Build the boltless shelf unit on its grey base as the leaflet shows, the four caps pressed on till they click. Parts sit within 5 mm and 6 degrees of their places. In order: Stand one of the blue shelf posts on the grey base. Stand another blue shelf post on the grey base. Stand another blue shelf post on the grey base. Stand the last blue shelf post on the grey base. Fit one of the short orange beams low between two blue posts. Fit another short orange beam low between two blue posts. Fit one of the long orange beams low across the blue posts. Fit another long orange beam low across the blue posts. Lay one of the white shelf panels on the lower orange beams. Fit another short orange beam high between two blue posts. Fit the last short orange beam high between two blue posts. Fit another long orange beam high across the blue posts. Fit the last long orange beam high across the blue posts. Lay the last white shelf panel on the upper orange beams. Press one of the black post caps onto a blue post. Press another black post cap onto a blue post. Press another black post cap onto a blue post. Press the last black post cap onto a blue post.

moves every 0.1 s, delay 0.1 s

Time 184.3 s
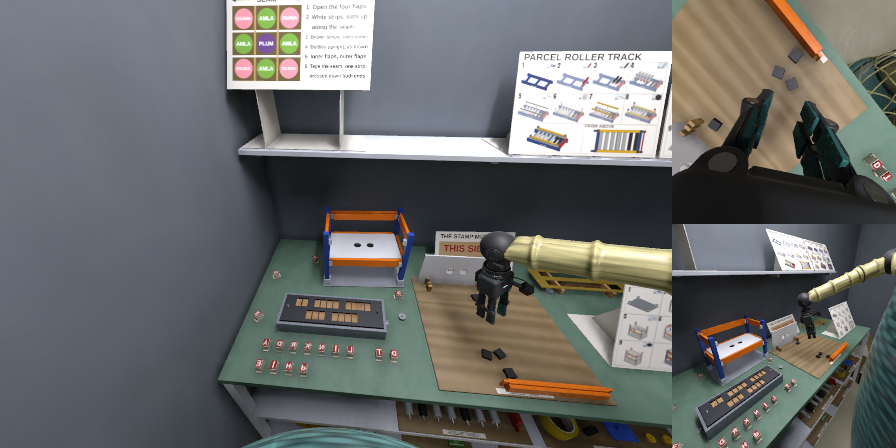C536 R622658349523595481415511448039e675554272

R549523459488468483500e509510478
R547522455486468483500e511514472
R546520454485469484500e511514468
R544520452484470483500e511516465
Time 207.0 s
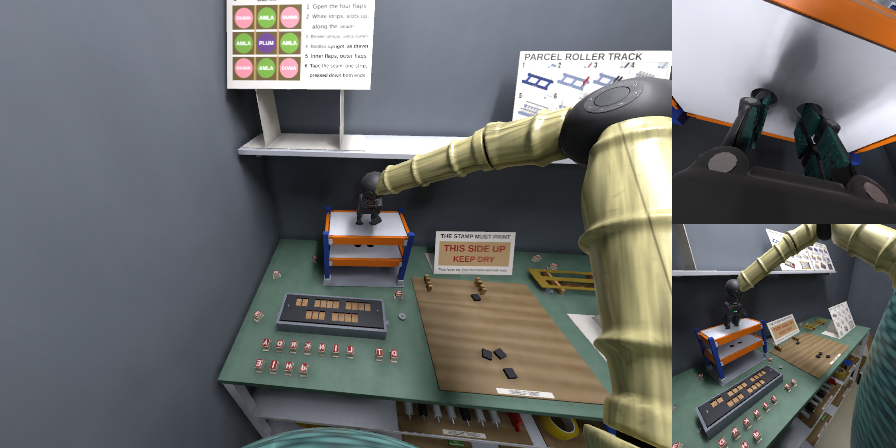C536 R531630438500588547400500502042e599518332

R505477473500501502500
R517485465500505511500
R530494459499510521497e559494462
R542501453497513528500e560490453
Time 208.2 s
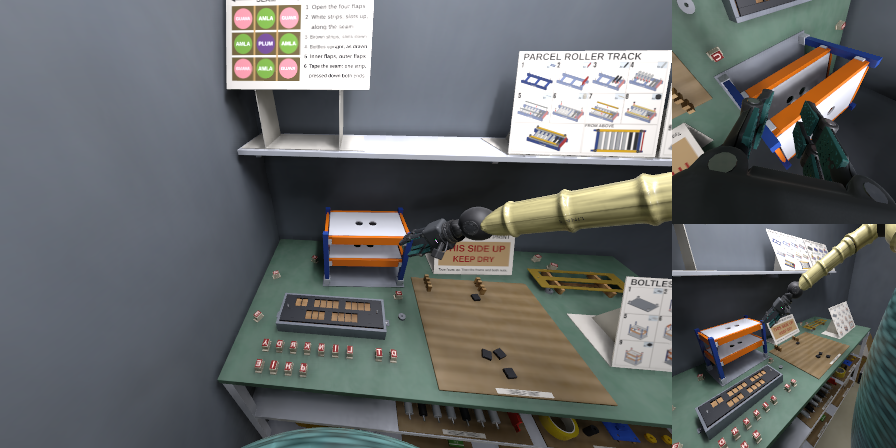C536 R565628393451572549442431543038e652517286

R527520473491510517500
R528521474491510518500
R531526471488512519500
R535528467486513519500e530561444
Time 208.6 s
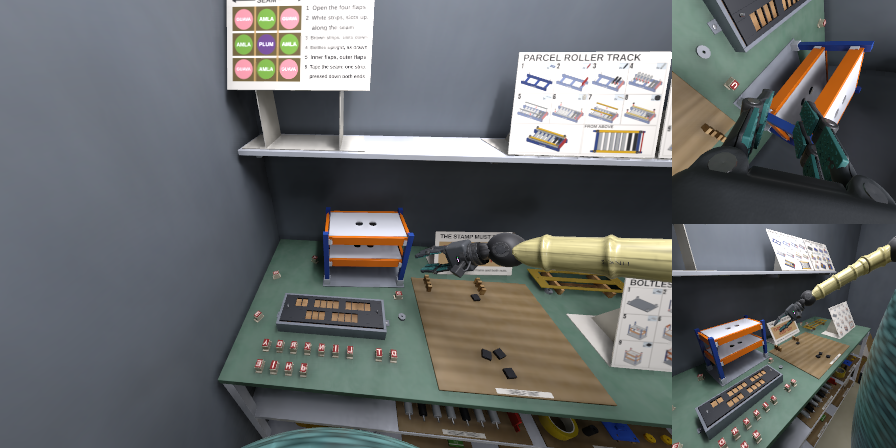C536 R576636382441564549468425558038e673544268

R538531464483513518500
R540535463480514518500
R542537462478515517500
R543536461476515515500
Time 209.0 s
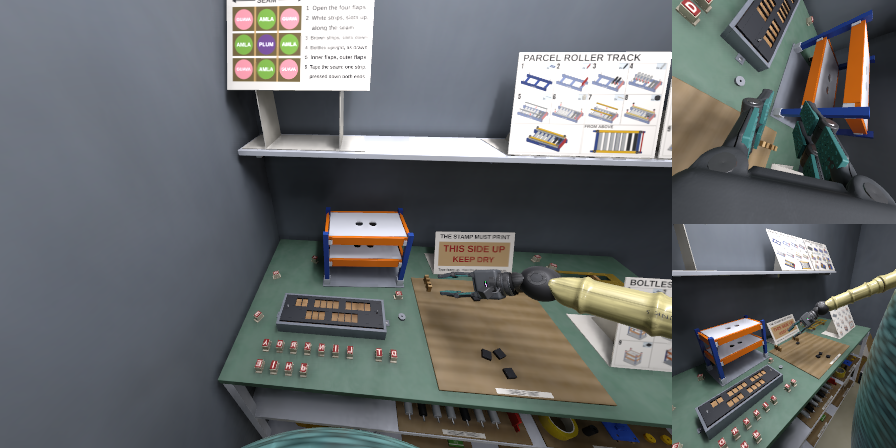C536 R593650367434558547502438579038e684568244

R544533460475515513500
R545531459475515511500
R544532460475514510500e494548449
R540532463476512508500e493536461
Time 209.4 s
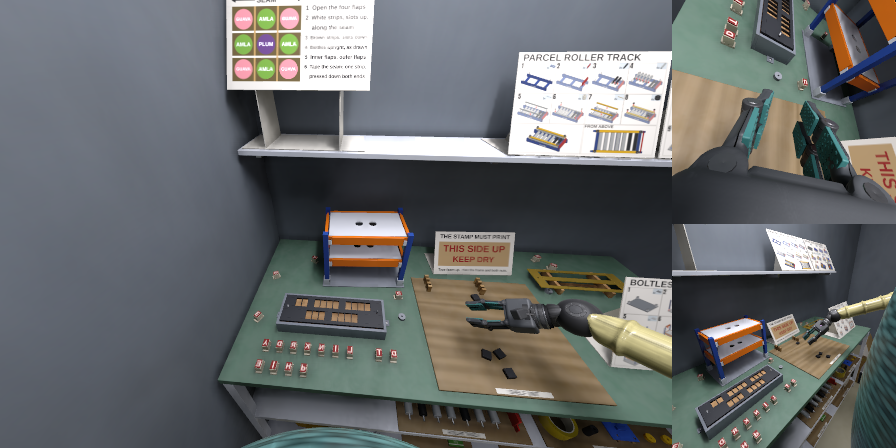C536 R612664350431560541531472591038e685587219

R528533475482508504500e496516483
R514534488490504501500e501497504
R504525498
R500513500
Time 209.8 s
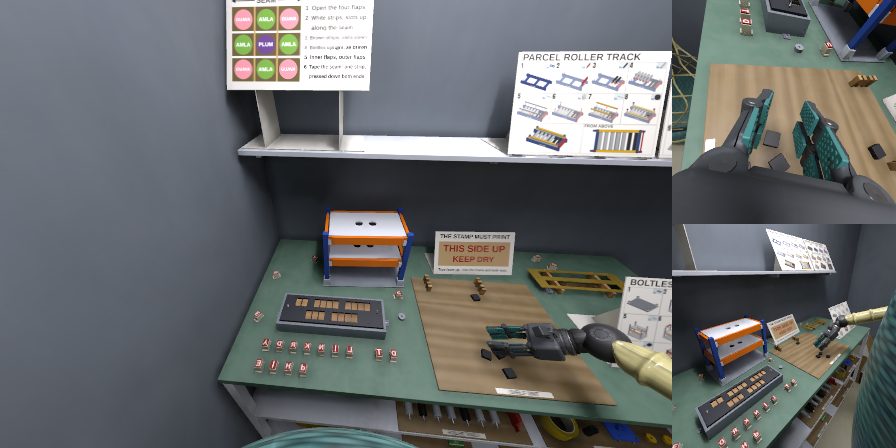C536 R624678339431563535544499590038e682596209

R498503500
hold
hold
hold
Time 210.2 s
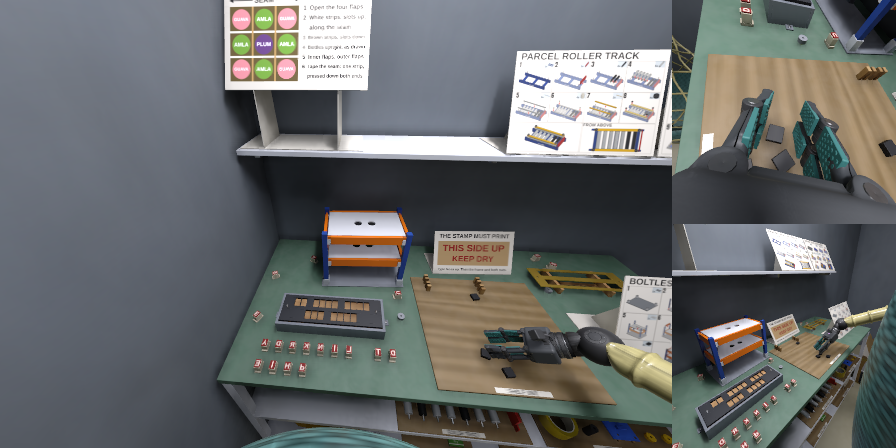C536 R624682339431564534544499590038e682594212

hold
hold
R500506500
R500513501499500501500
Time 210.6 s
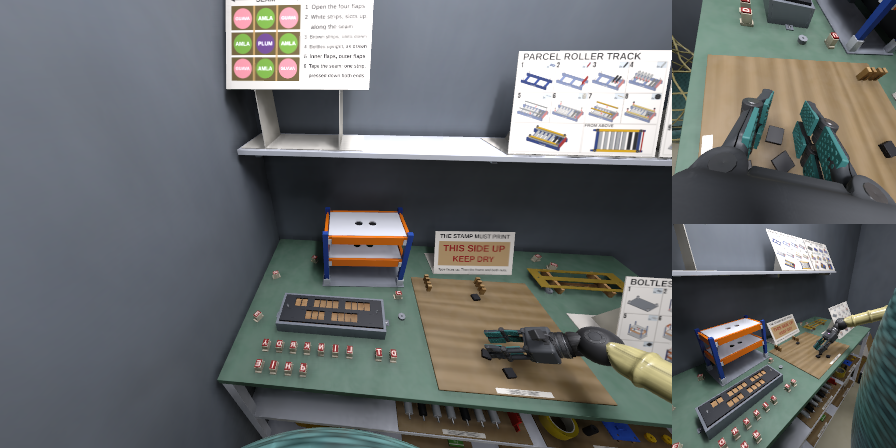C536 R624681339431564534544499590038e684594211

R500517501
R500517500
R499515500
R499513500
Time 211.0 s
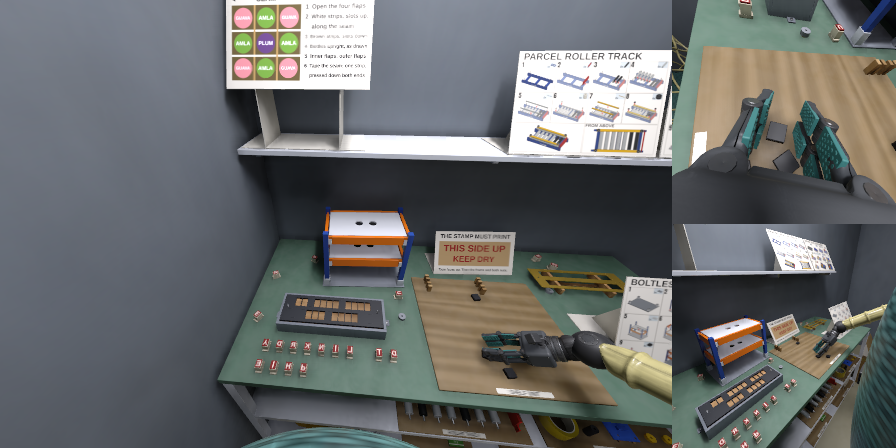C536 R625688339430563533544501590038e685588219

R499508500
hold
R498499500
R498499500500500500475
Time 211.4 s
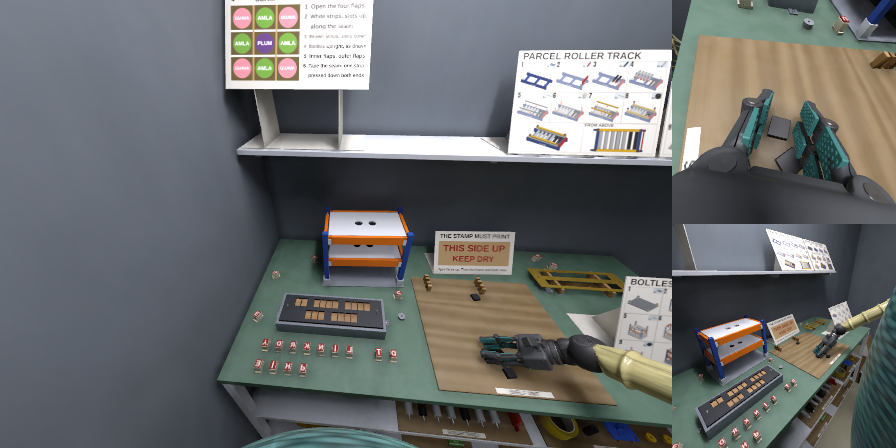C536 R624692339431564534544501590038e685582225

R499500500
hold
hold
R500501499
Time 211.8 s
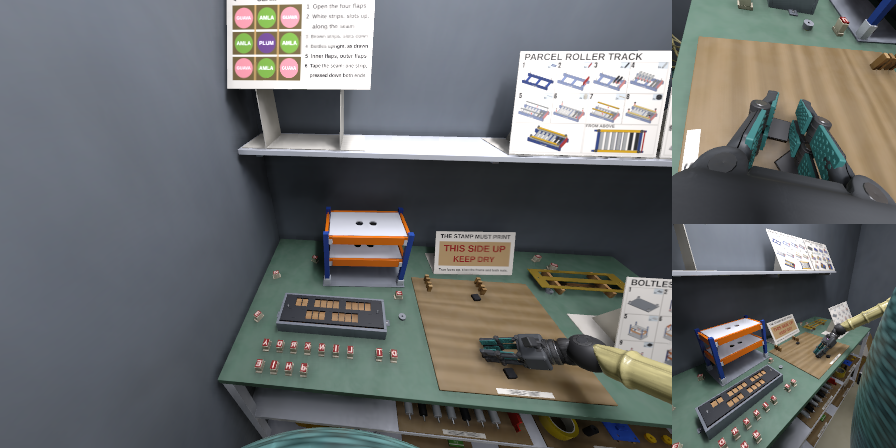C536 R625692339430564534544501590026e686582226

hold
hold
R499489500
R498477501500500499500e498528466
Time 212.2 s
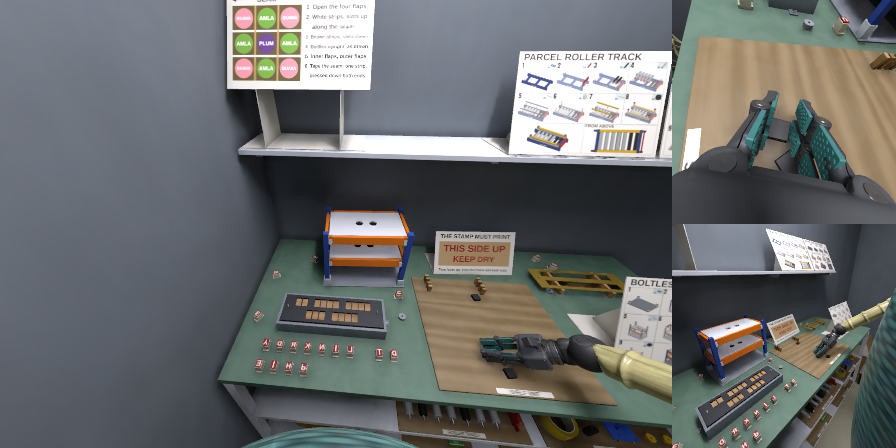C536 R625692339431564534544501590026e686582226

R493468505500501497500e497525471
R486465511499502494500
R473467524499504488500
R463470534498505484500
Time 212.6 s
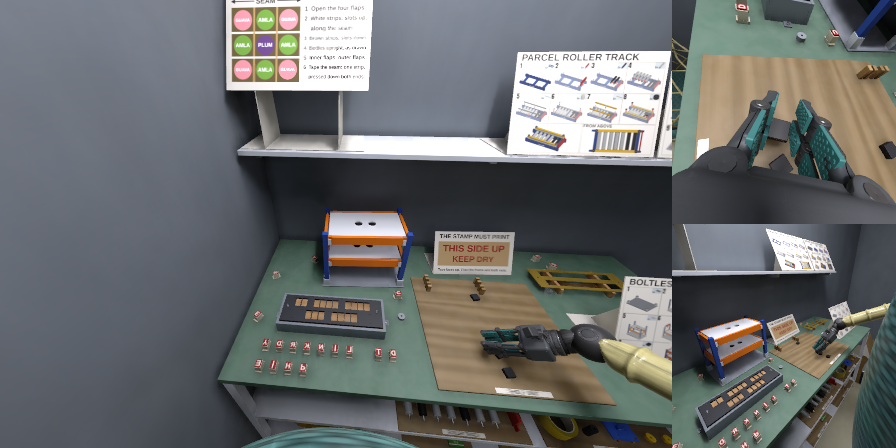C536 R620679343436568535546498589026e683588219

R458474536498506484500e502451557
R458474534499506484500e496458558
R458474533499507485500e491462559
R459473533499507486500e487460559
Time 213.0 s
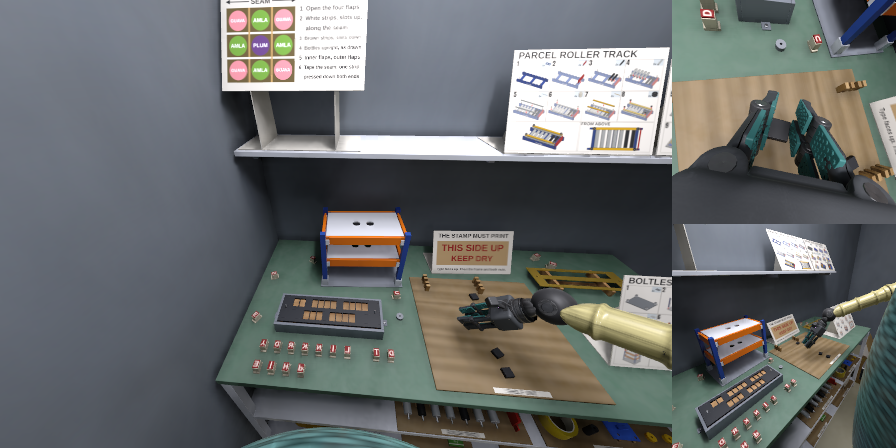C536 R603669355454581537551490586026e680572239

R460474534499507487500e481458561
R461473535500508488500
R461471535500509489500
R462467536501509489500
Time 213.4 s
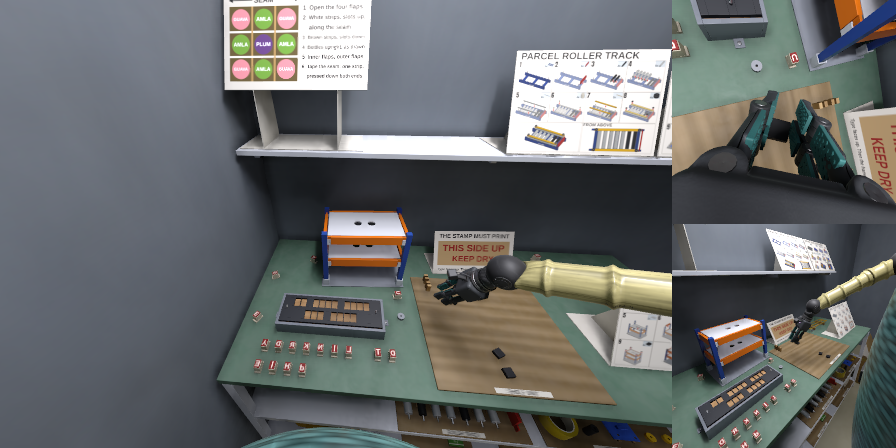C536 R589657370475589539557481580026e674552268

R463465537501510490500
R462465537501510491500
R458463538502510492500
R454462538503510493500
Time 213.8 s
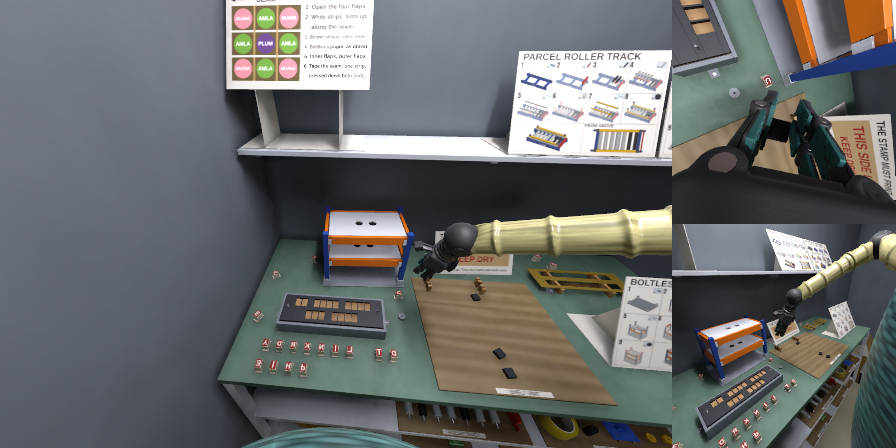C536 R573643386494591542564472571026e657534293

R454464538503511495500e449474542
R456467538504511499500e453481536
R457471539506511502500e455485532
R454473541508512504500e456489530
